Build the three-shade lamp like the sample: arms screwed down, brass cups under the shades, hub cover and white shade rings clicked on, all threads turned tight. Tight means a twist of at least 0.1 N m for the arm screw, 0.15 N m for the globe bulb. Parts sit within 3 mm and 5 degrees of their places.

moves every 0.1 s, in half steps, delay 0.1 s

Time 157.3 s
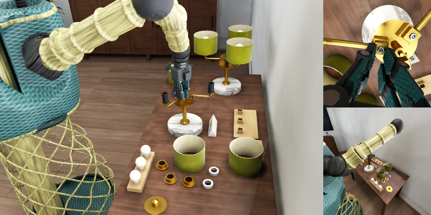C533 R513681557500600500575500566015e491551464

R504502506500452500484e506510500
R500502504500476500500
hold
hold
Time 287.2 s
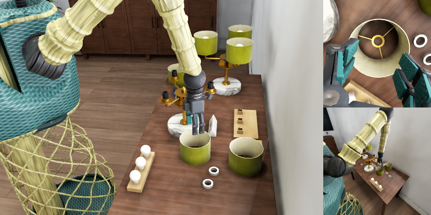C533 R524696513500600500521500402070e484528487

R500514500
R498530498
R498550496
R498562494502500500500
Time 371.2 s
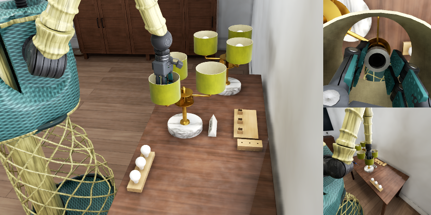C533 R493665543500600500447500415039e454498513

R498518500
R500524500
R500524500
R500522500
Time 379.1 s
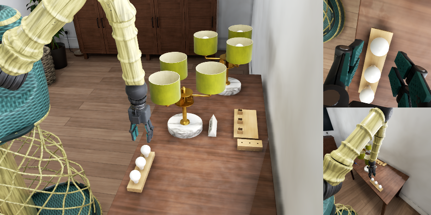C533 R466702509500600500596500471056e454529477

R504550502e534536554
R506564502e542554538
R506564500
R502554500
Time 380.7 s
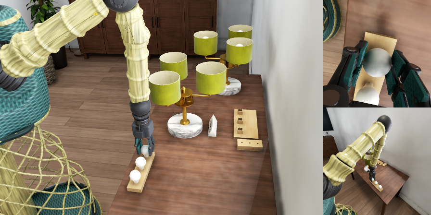C533 R468721510500600499596500471042e467547480

R500476502
R500466500
R500458500
R498456502e474456510
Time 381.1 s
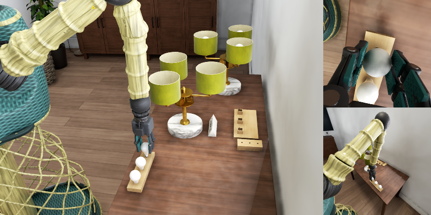C533 R468717510500600499596500471042e464542484

R500464502e478470478
R498478500e486486468
R498490498500500500500e494494480
Re498498492
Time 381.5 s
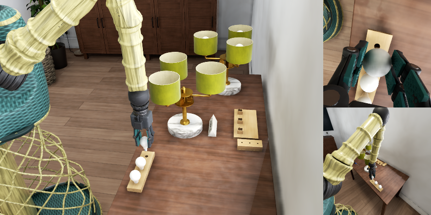C533 R468709510500600499596500471042e459535483

hold
hold
hold
hold
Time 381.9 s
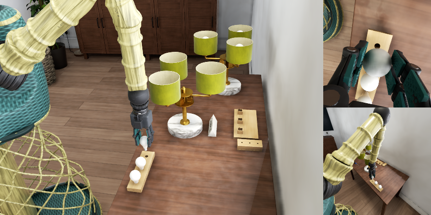C533 R468709510500600499596500471042e459535482

R502484504500498500500
R502464506500496500500
R502436508500492500500e460462442
R504414512500488500500e446456410
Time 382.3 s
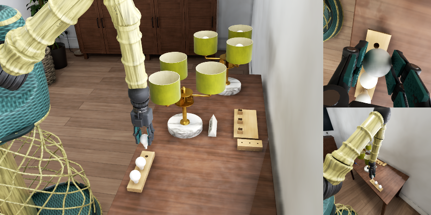C533 R468705510500600499596500472042e457532480

R506402514500486500500e436456400
R506398516500486500500e432460406
R506396518500486500500e432466414
R506394518500486500500e434470424
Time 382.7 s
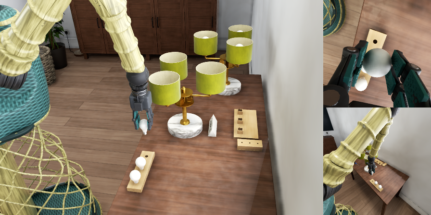C533 R469685513500600500598499481042e444522460

R508396516500486500500e438476432
R508398518500484500500e442482442
R510400520500482500500e448486450
R512402524500480500500e456490458
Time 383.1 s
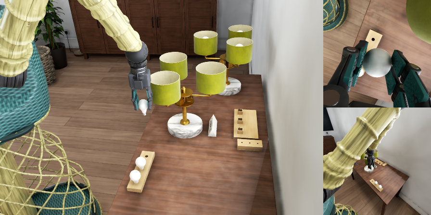C533 R470662516501600500600499492042e430517445

R514404530498474500500e468496468
R516410536498466500500
R522418548500456502500
R526430556500446502500
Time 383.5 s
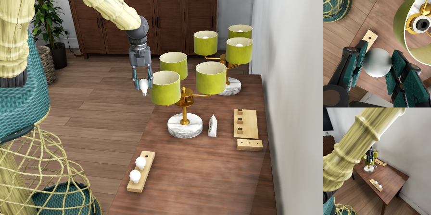C533 R473642522501600500599499512042e422515438

R528450564500440500500
R530468568500438500500
R532482570500434500500e556526530
R532492572500432500500e560530536
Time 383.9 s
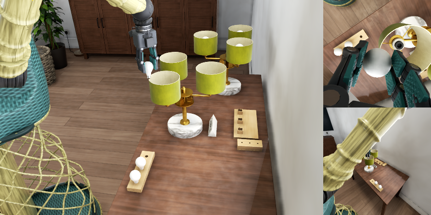C533 R478630535500600500585500552042e428518441

R532498572502432500500
R530498572502434500500
R528496572502434500500
R528498572502434500500
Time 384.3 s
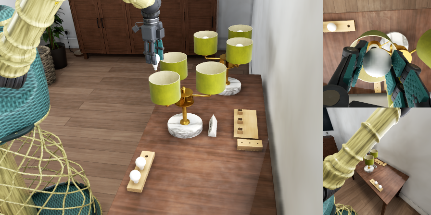C533 R485628550500600500549500587042e440524450

R530500572502432498500
R530502570500434498500e546530548
R530502570500434500500
R530502570502434500500
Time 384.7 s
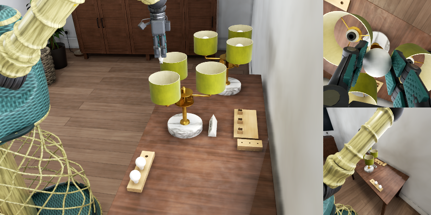C533 R492628566500600499501501600042e450529461

R528502570502434500500
R528504570502434500500
R528508572500434500500
R530512570500434498500
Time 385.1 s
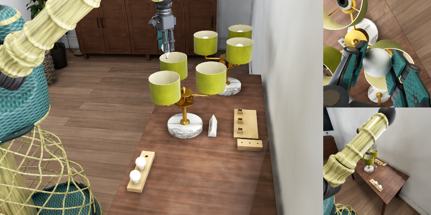C533 R498628581500600500453500588042e458535473

R526516564502438498500e532538550
R522518554502448500500e528538542
R516516536502464500500e518526530
R508512520500480498500e510514516
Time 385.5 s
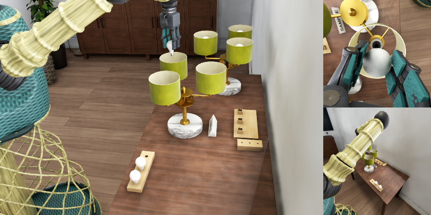C533 R504632594500600500419500559042e465543485

R500504508e504506504
Re500502498
hold
hold
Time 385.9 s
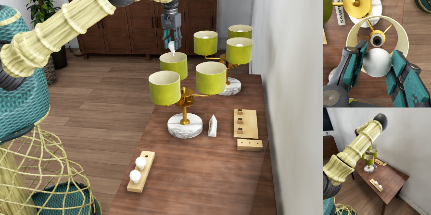C533 R505633597500600500414501551042e466545488

R500514500
R498530500
R498550500502500502500
R500564500
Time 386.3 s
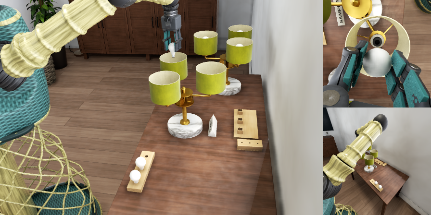C533 R505637597500600500414500552042e467546488

R500570498
R498564500
R498544500
R498530500
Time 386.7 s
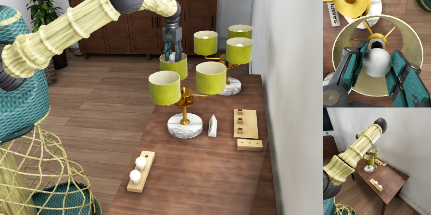C533 R505651597499600500414499552042e470551490

R500518500
R500510500
hold
R498502500
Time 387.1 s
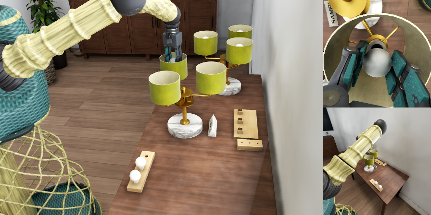C533 R505655597500600501414499552042e471553491

hold
hold
R498502500500520500500e500500502
R498502500500544500500
R498502500500572500500
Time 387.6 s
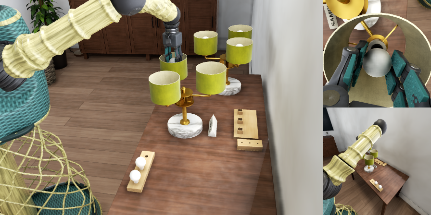C533 R505655597500600501420499560042e471553491

R498502502498596500500e486470522
R498502502498608500500
R498502500500612500500
R498502500500612500500
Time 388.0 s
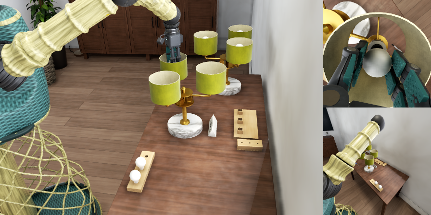C533 R505655597500600501478499598042e468547495

R498502502498612500500e476462536
R498502502498612500500
R498502502500610500500
R498502502498610500500
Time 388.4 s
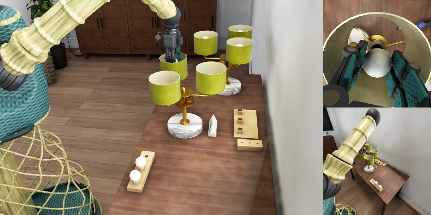C533 R505656597500600501558499581042e462538502

R498502502498610502500
R498502502498610500500e464462552
R498500502498610500500
R498500502500612500500
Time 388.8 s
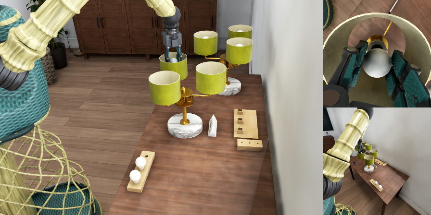C533 R505656597500600501599500513042e455529512

R498500502500612500500
R498500502498610500500
R500500502498610500500
R500500502498610500500
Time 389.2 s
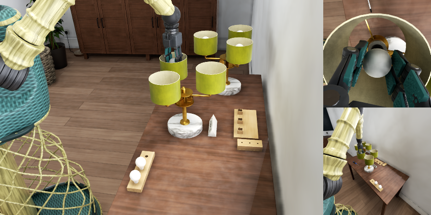C533 R505656597499600501576501435042e446522526

R498500502498610500500e454484568
R498500502498610498500
R498500500498610498500
R498500502498610500500
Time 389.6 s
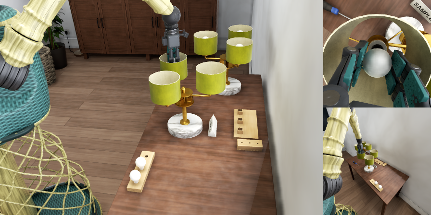C533 R505656598500600501504501400042e436518540

R500500502498610500500
R500500500498610500500e452506574
R498500500498610500500
R498500502498602500500
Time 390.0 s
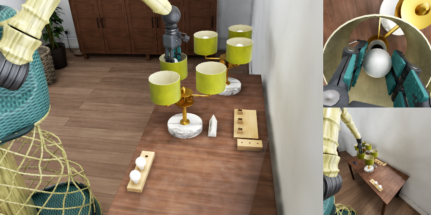C533 R505657598499600501429501429042e426518556

R498500502498596500500e464514558
R498500502498592500500e480510534
R500500502498592500500e492504514
R500500500498592500500e500502502
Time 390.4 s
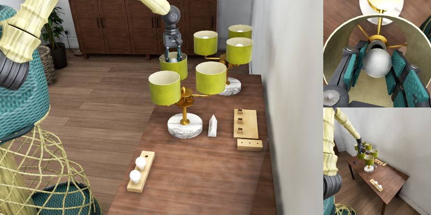C533 R505657598500600501400500494042e419521567

R498500502500590500500e504498494
R498500502500588500500e500500500
R498500502500576500500e500500500
R498500502500558500500e506498490
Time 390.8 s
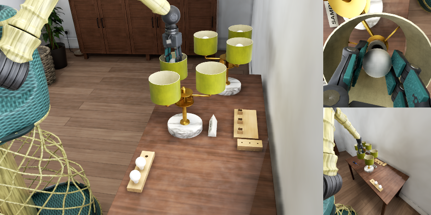C533 R505657598500600500418500557042e419521567

R498500502500534500500
Re504498494
hold
hold
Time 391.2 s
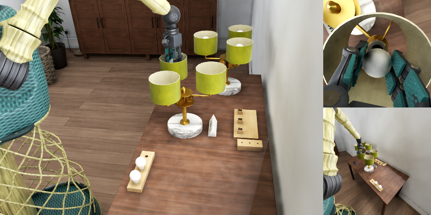C533 R505657598500600500432500573042e419521566

R498500502500498500509
hold
hold
hold
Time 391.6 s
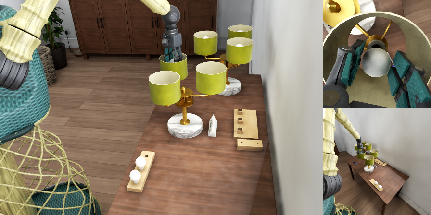C533 R504657598500600500432500573051e420521566

hold
R500500500500484500500
R500500500500462500500
R500500498500430500500
R500500498500402500500
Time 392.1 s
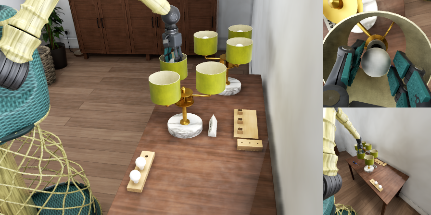C533 R504657598500600500422500563051e421520564

R500500500500388500500e550490424
R500500502500386502500
R500500500500386502500
R498500500502384502500
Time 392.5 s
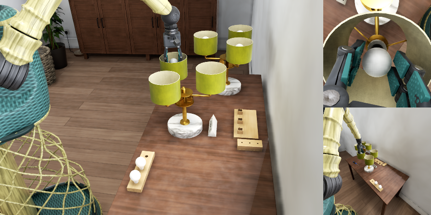C533 R505657598500600500401500490051e431518549

R498498502502384500500e552508422
R500498500500386500500
R500500500500386500500
R498500502500384502500e550526426
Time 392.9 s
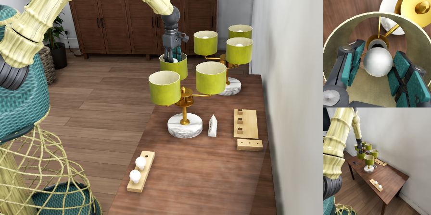C533 R505656598500600500443500418051e441520534

R498500500500386502500
R500498498500386500500
R500500500502384500500e546538434
R498500502502384500500
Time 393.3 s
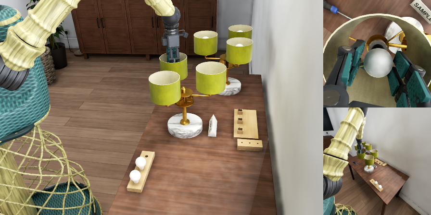C533 R505656597500600500526500404051e451525519

R500500500500386500500e544544440
R500500500500386500500
R500500500500384500500
R498500502500384500500e532546456
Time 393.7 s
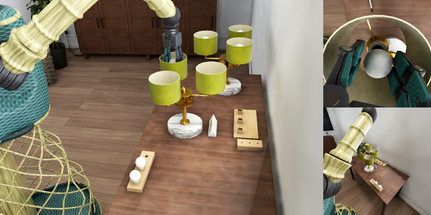C533 R505656597500600500590500457051e460535506

R498500500500386500500
R500500500500390500500
R500500500500390502500e524544466
R498500502500390502500
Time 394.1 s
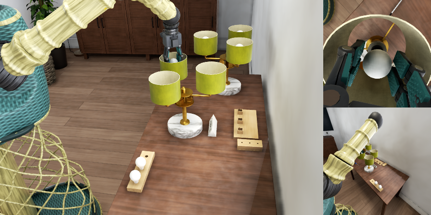C533 R505656597500600500592500540051e466543498

R500500500502390500500e520540470
R500498500502390500500
R500500500500392500500e518538476
R498500502500394500500
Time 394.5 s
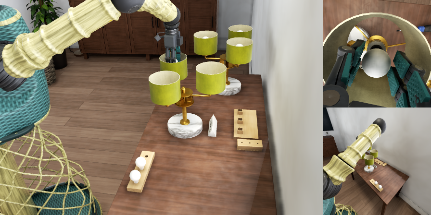C533 R505656597500600501533500595051e470552491

R500500500500394500500e514534482
R500500500500394500500
R498500500500400500500e510530484
R498500502502422500500
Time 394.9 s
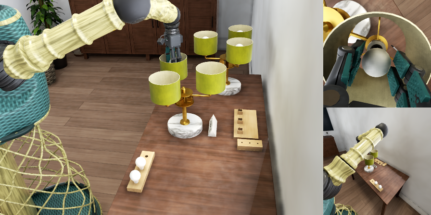C533 R505656597500600500455500589051e474560488

R500500500500446500489
R500500500500472500500
hold
hold
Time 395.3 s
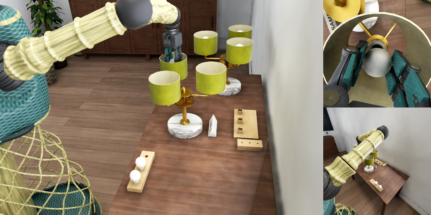C533 R505656597500600500422500562042e475563486

R498500502500506500500
R498500502500522500497
R498500502500546500500e498492502
R498500502500574500500
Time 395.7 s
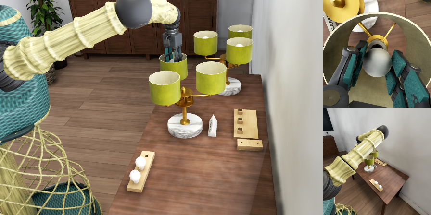C533 R505656597500600500426500567042e474562486

R498500502500594500500
R498500502500604500500e488472514
R498500502500606500500
R498500502500608500500e488470518
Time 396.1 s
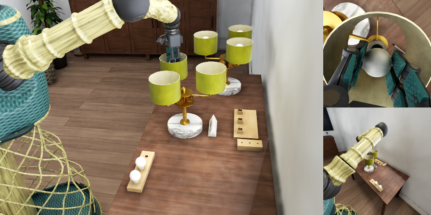C533 R505656597500600500481500598042e473557489

R498500502500610500500
R498500502500610500500e484466524
R496500504500610500500
R496500504500610500500e480462530
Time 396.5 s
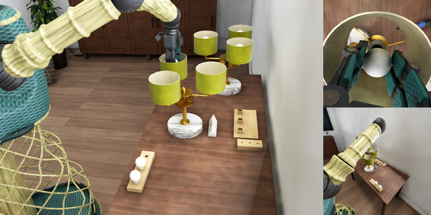C533 R505656597500600501559500581042e469550493

R498500504498610500500
R498500504498612502500e476460536
R496500504500614500500
R498500504500616500500e470458542
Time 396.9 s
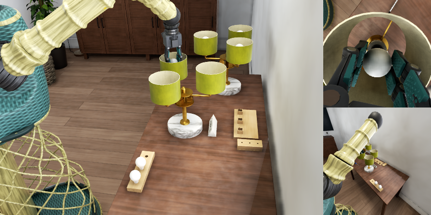C533 R505656597500600500599500512042e465541499

R498500504500616500500
R498500504500616500500
R498500504498616500500e464458556
R498502504498616500500
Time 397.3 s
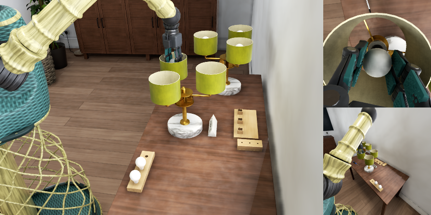C533 R505657597500600501573501432042e457532509

R498502504500616500500
R498502504500616500500e454466566
R498502504498616500500
R498502502498616500500e452474572
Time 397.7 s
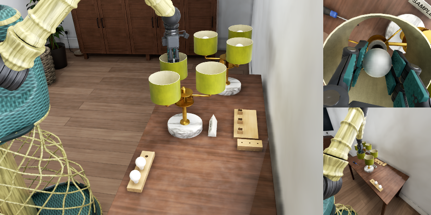C533 R505657597500600501496501400042e449524522

R498502502498616500500
R498502502498616500500e450482576
R498502502498616498500
R498502502498616500500e450494576
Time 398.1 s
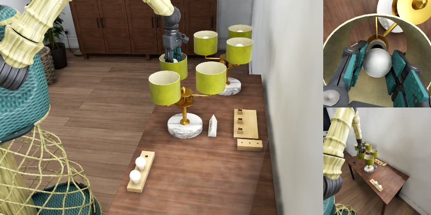C533 R505657598499600501421500439042e439519537

R498502502498616500500
R498502502498614500500
R498502500498614500500e452508574
R498500502500602498500
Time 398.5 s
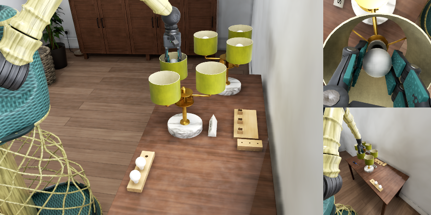C533 R505657598499600501402499520042e428518554

R500500500500578498500
R500500500500548500500
R498500502498520500500
hold
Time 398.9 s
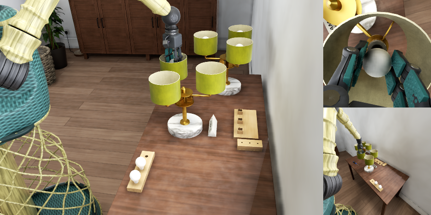C533 R505657598500600501430499572042e421520564

hold
R498500500500500500509
hold
hold
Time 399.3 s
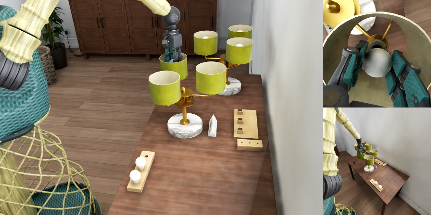C533 R505658598500600501432499574042e420521565

hold
R500500500500496500500
R500500500500480500500
R500500500500460500500
